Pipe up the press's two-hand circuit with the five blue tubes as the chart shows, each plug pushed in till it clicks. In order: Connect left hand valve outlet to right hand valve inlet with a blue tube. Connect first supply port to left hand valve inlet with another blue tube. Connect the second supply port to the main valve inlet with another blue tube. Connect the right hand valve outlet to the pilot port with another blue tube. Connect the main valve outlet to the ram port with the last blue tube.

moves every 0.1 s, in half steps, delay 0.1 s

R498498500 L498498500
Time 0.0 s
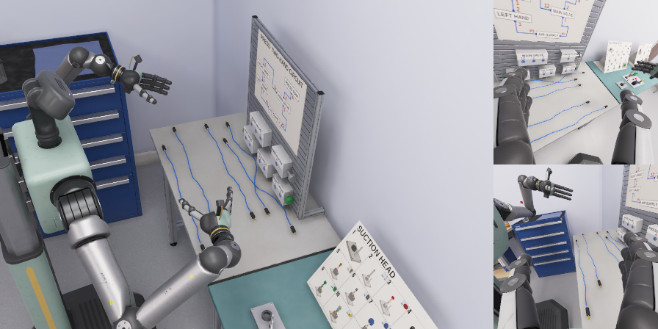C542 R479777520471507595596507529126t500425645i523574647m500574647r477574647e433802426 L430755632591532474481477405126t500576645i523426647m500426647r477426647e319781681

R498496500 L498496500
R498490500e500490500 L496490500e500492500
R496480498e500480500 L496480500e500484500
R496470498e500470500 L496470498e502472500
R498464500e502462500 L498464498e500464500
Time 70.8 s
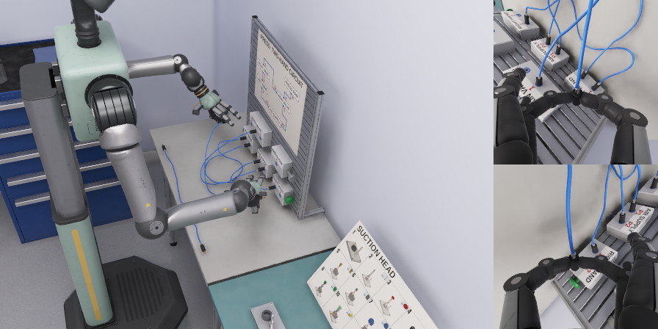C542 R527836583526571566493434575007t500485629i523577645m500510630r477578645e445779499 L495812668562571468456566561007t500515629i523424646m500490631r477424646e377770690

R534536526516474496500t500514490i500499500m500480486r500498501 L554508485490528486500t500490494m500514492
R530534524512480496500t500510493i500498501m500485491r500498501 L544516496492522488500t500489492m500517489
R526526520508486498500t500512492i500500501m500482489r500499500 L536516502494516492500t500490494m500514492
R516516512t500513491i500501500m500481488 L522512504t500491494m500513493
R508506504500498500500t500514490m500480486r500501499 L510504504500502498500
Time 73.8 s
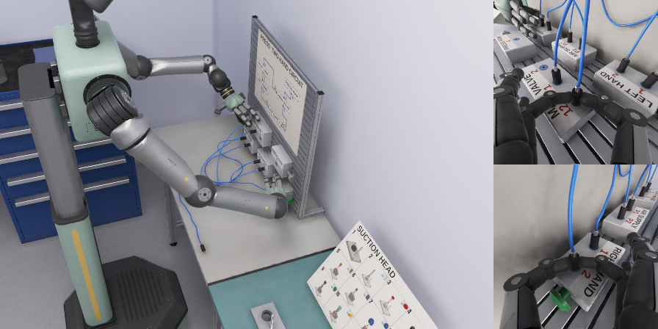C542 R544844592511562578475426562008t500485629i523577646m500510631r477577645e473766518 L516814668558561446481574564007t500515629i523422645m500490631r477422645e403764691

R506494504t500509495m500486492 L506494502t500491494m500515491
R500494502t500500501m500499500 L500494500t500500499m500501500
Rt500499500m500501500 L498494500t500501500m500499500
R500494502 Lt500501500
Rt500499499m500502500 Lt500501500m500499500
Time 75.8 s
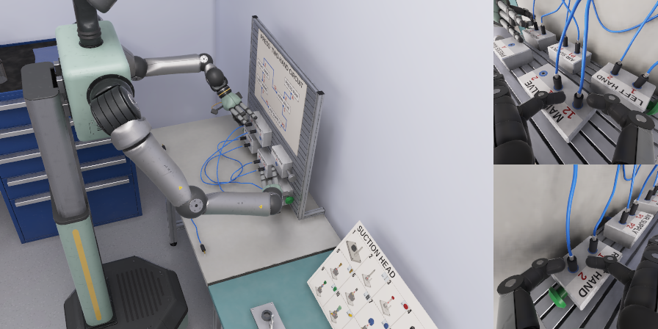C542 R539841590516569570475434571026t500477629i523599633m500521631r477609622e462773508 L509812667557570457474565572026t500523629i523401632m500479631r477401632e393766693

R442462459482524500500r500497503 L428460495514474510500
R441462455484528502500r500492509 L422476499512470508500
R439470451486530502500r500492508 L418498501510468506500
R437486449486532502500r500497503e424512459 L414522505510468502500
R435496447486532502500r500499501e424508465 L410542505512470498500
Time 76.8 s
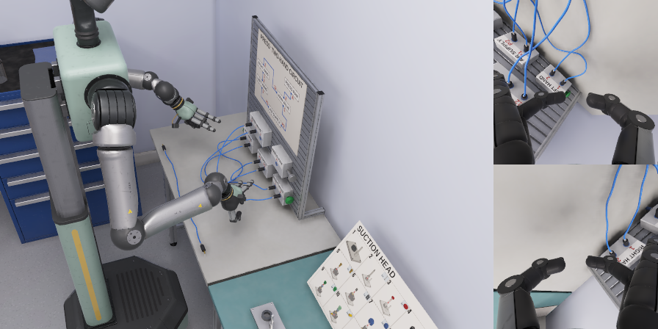C542 R505834562541586529525459588026t500477629i523599633m500521631r477603629e421777483 L463823670564577508433550555026t500523629i523401632m500479631r477400632e338766682

R437510449484532502500 L416550509512468504500
R439514453484532502500 L424546509510468510500
R446516459484532502500 L432540509506470516500
R452522463484532504500 L440536507504470520500
R454526463484532504500 L444536507504470522500
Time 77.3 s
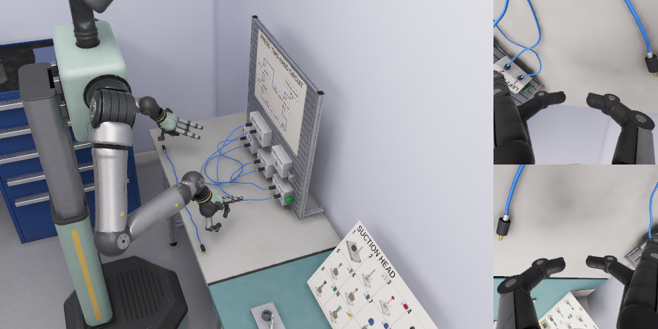C542 R490838549543590503552472581026t500477629i523599633m500521631r477603629e419769472 L442835673549582530414538535026t500523629i523401632m500479631r477400632e328767669

R452526463484532502500 L446538507502470524500
R456526460484532502500 L446536509502470524500
R458524462486530502500 L448534507502472524500
R458520470488526504500 L454530507502476520500
R468514478490518502500 L466522506502482514500
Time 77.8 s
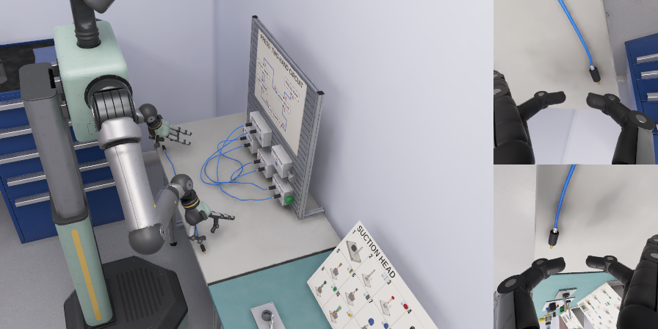C542 R478845538539590479574483565026t500477629i523599633m500521631r477603629e443762470 L427845675521589540402519510026t500523629i523401632m500479631r477400632e336773666

R478508490494510502500 L480514504502490510500
R492504496
R494502500 L500502502500498502500
R498498500500500500500
hold
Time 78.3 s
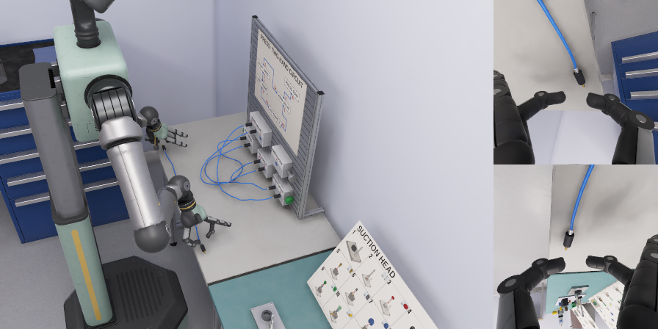C542 R476847537537589475577485562026t500477629i523599633m500521631r477603629e444762471 L425847675515590542401514506026t500523629i523401632m500479631r477400632e339775667

hold
hold
R500500502 L500500502
hold
hold
R494518500500502500500 L500516502500492500500
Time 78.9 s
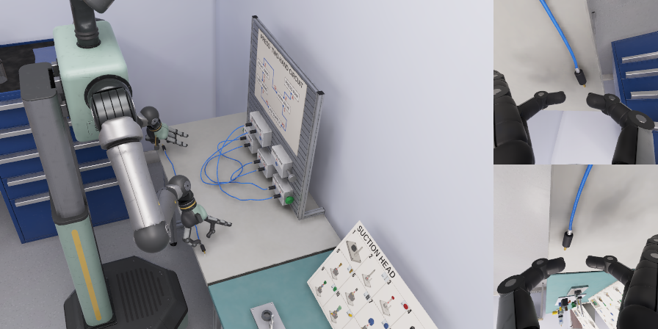C542 R476847537537589475577485562026t500477629i523599633m500521631r477603629e444762471 L425847676515590542401514506026t500523629i523401632m500479631r477400632e340775666

R490536500 L500534502500484500500
R492538498500502502500 L498538502500486500500
R494532498 L498532500500492498500
R494524500 L496524500
R498516500 L496516500
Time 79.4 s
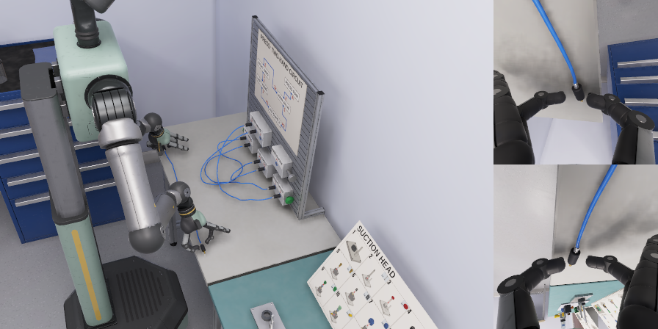C542 R475856537536590474578486561026t500477629i523599633m500521631r477603629e440767474 L425856676511590543401514496026t500523629i523401632m500479631r477400632e340778659

R498508500 L498508498500500500500
hold
Rt500500501
hold
Rt500501501m500498500 Lt500499501i500496497m500502500r500497497
R500500500t500504501m500494500 Lt500495501m500505500
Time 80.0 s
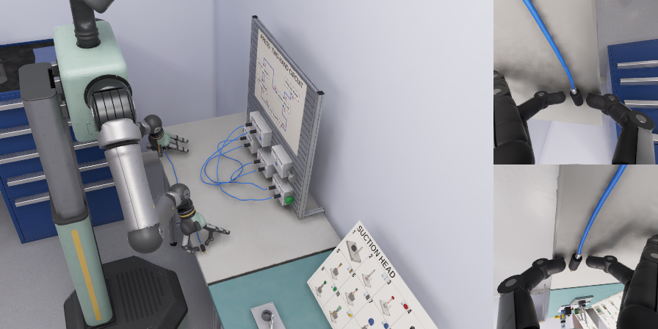C542 R475857537536590474578486561025t500478628i523599633m500521631r477603629e439767474 L425857676511590543401514496026t500523628i523400632m500479631r477401632e340778658

hold
Rt500504500m500494499 Lm500505500
Rt500503500m500494499 Lt500497500m500505500
Rt500503500m500495499 Lt500497500m500505500
Rt500503500m500495500 Lt500497500m500505500
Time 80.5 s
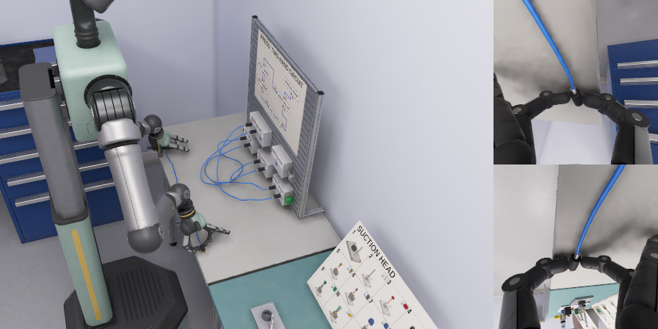C542 R475857537536590474578486561012t500483629i523599633m500512630r477603629e439767474 L425857676511590543401514496013t500517629i523397629m500487631r477401632e340778658

Rt500501500m500500501 Lt500496500m500505500
Rt500504497i500502498m500491495r500498501 Lt500498499i500501500m500504498
Rt500511493i500499500m500482487r500496504 Lt500492495i500504503m500514491r500499499
Rt500511492i500496503m500481486r500494505 Lt500487490i500506505m500522483r500502502
Rt500508495i500494505m500488492r500494505 Lt500486490i500506505r500505504
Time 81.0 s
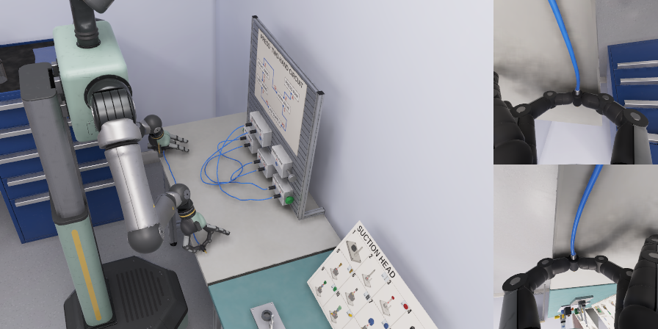C542 R475857537536590474578486561008t500484628i523595636m500510629r477599632e439767474 L425857676511590543401514496008t500516629i523401632m500490630r477403634e340778658

R498500500t500506497i500495503m500490495r500494505 Lt500488493i500506505m500518489r500507505
Rt500507496i500497502m500489494r500494505 L498500500t500491495i500506505m500513493r500508505
Rt500508495i500497502m500487492r500493505 Lt500492495i500507504m500512494r500506504
Rt500510494i500494504m500484490 L498502500t500491495i500507504m500513493r500506504
Rt500512492m500482488 Lt500489494i500507504m500516491r500506504
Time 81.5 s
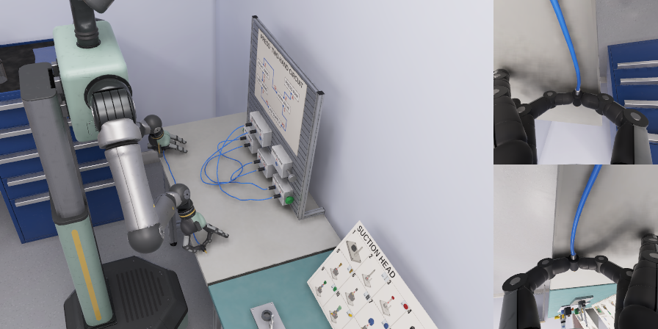C542 R475857537536590475578486561008t500484628i523591638m500510629r477590639e439767474 L425857676511590543401514496008t500516629i523409638m500490630r477412640e340778658

Rt500513491i500495503m500480486r500497502 Lt500488492i500507504m500518489r500504502
Rt500515490m500478484r500497502 Lt500486491m500520487r500501500
Lt500485490i500507504m500523485
Rt500517489i500494504m500475483 Lt500483488m500525482r500502501
L498500502i500507504r500504502
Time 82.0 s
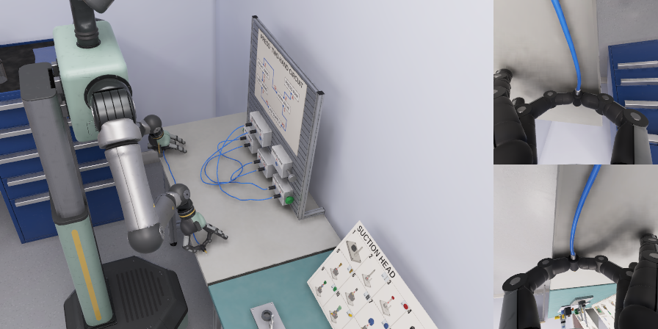C542 R475857537536590475578486561008t500484629i523591639m500510630r477586642e439767474 L425857676512590543401515496008t500516629i523411639m500490630r477416642e340778658

R498492498500496500500 L498494502500504502500
R498482498504492498500i500496502m500475482 L498482500502510502500i500507504r500503501
R504468504508486496500 L506466496502516504500i500507504m500524482r500502501
R510458512512480496500t500514491i500498501m500479486 L520456492500520506500t500484489i500506503m500522484r500503501
R516458522512480494500t500511493i500494503m500484490r500498501 L532460488498520506500t500487491i500506503m500519488r500503501
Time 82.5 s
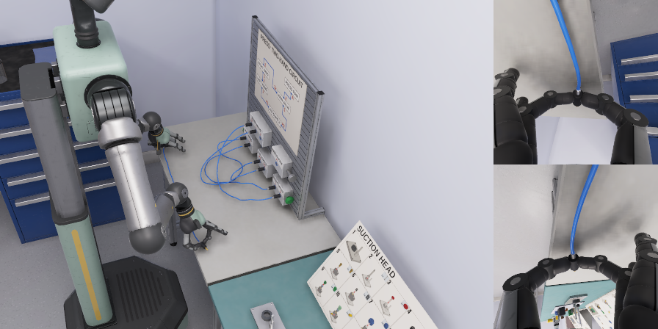C542 R476851538540590484571480568007t500484629i523586642m500509631r477586642e441762469 L427850675514590542401512507008t500516629i523419643m500490630r477421645e342777665

R520464528512482492500t500508495m500488493r500499501 L542466484498520508500t500485490m500521486
R526468532512482492500i500496502 L550468479496520508500t500486490i500504502m500520486r500502501e601494581
R528470536512480492500i500498501 L554468479496520508500t500487491m500518488e613472605
R528470538512480490500r500502498 L552468481498518510500t500486490i500501500m500520486e595466589
R530466540514480490500 L554466479498518510500t500484489i500499500m500522484r500499500e567476547
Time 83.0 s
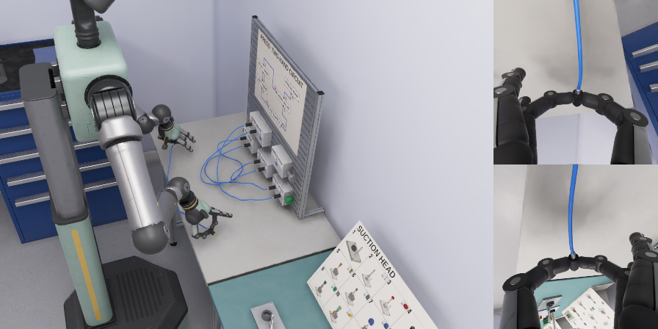C542 R484842548549587502555467577008t500484629i523580645m500509631r477585642e445757466 L441841670515591538404505526007t500515629i523424646m500490631r477424646e367773686

R535462546516478488500 L564460471496522510500t500483488m500524482r500499499e552496511
R541458552518474486500t500510494m500485491r500497502 L578452463494528512500
R549454557518470486500t500509495i500499500m500488493r500494503 L588448461494530512500t500485489m500522484
R551454559518470488500t500510494m500485491r500495503 L588452461494530510500t500483488m500524482
R553454565520470490500i500499500m500487491 L588454463498530506500i500500499
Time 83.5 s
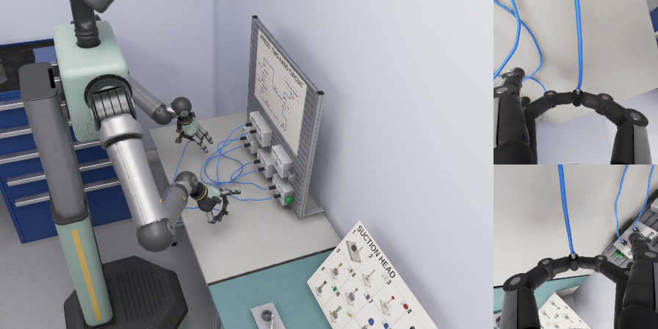C542 R496830563555579528530450581007t500484629i523579645m500509631r477582644e449753465 L463829660514594531413497550007t500515629i523423646m500490631r477423645e383774685

R553454565518468494500t500511493i500499500m500484489r500498501e540480506 L586456463500530502500
R555454567516468500500t500513492m500482488r500499500e550482515 L586458463500532496500
R559456569514466504500t500514490m500479485 L586460463502532492500t500483489m500525482
R559456571512466506500t500516489m500477483r500499500 L586462463502530492500t500484490m500523484
R559456571512466508500t500517488m500475481r500498501 L586462463502530492500t500488493i500502501m500518489r500502501
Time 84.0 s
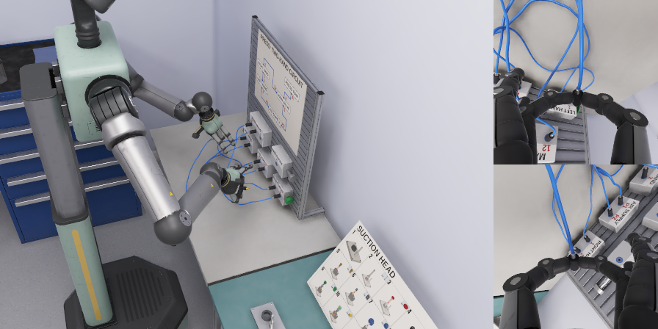C542 R512818583542573554505438578007t500484629i523578645m500509631r477580644e462750470 L487818650524593527432497573007t500515629i523423645m500490631r477423645e399776674

R557462569514466506500r500497501 L584464465502530492500t500490495m500514492
R555468565514466504500 L584468467502532492500t500489493i500501501m500517489r500500501
R549486557514468502500 L576484475502532496500t500490494m500516491r500499500
R545502550516470500500 L568500483502532498500t500488492i500499500m500518488
R534516536514476498500t500515490i500499501m500479485r500499500 L554514493502528500500t500486491m500521486r500499499
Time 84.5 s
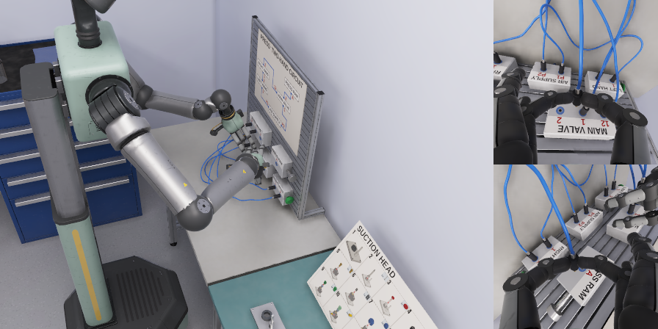C542 R526813600520565574484428568007t500484629i523578645m500509631r477577645e473751484 L510812642535592520457497590007t500515630i523424646m500490631r477424646e409779656

R528516526510482498500t500512492m500482488 L540518500502520500500t500485490m500523484
R520512516506490498500t500509494i500498501m500487492r500498501 L524514504502512498500t500483488m500525481
R512504510t500508495i500499500m500488493r500500501 L512508506500504498500t500482487i500499500m500527479
R504502504r500501500 Lt500483488m500526480
Ri500501499 Lt500486491i500502501m500521485r500502501
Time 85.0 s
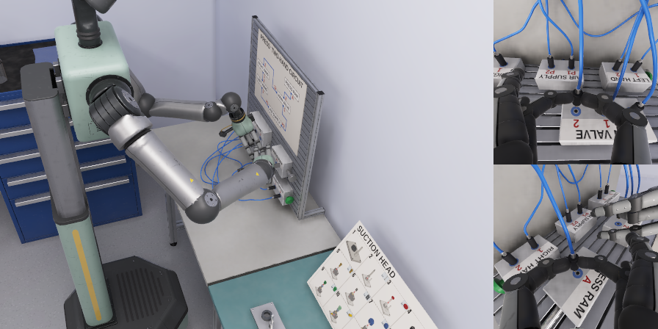C542 R532816604514560578478425562007t500484629i523576646m500509631r477576646e476753491 L518815642536592517466496594007t500515630i523422645m500490631r477423645e411780648

R498498500500500500500 L498498500t500489493m500516490r500504502
Lt500490494i500501500m500514491r500502501
Lr500499500
R498496504500496500500 L498496502500504502500
R500494506500490502500 L500492504498506504500
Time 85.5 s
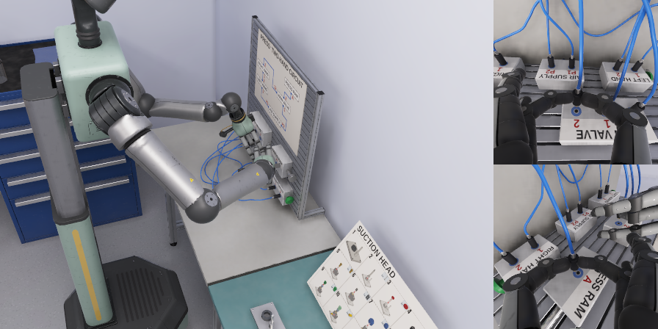C542 R532816604513560579477425562007t500484629i523577645m500509631r477577646e477753491 L518815642536592517467496594007t500515630i523424646m500490631r477424646e411780647

R502494508 L504494506498504504500
R506496506 L510496508
R508498504 L512498506
R510496504 L512498506
R510498506 L510498506
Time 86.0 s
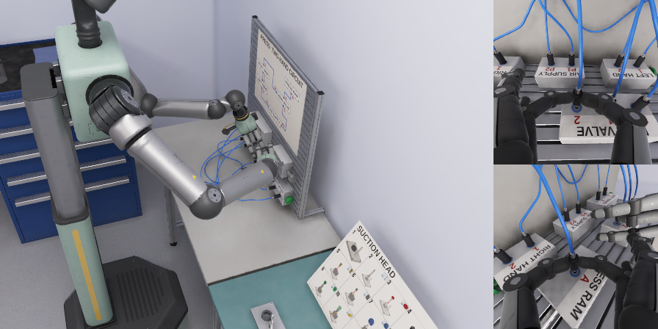C542 R535815605510560579476424561007t500484629i523577645m500509631r477577646e479752494 L521815643535593515469496595007t500515630i523423646m500490631r477423646e414779646

R508498506 L508498506
R510496506t500509494i500501500m500486491r500501500 L510496504
R512496506t500511493m500484489 L512498506t500489493i500499499m500517489r500499499
R512496506t500513492m500482487 L512498506t500487492m500519487
R514494506t500514491m500479485 L512498504t500485491m500522485
